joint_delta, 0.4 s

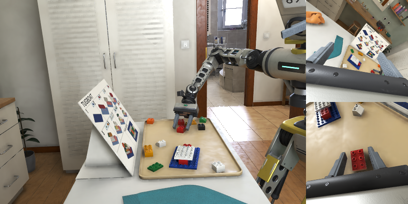R joints 17 93 -52 115 -43 14 -68, 406 -316 830, 58 53 -62, 67 -74 -1, 54. L joints 31 89 22 139 -83 64 61, 360 232 1216, 84 -41 -36, -25 -87 42, 110. Torso joints 358. Base. Camera 935 713 1263, -35 -90 -26, -93 37 -5

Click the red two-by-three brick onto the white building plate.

R499497498498502498495500 B500500500
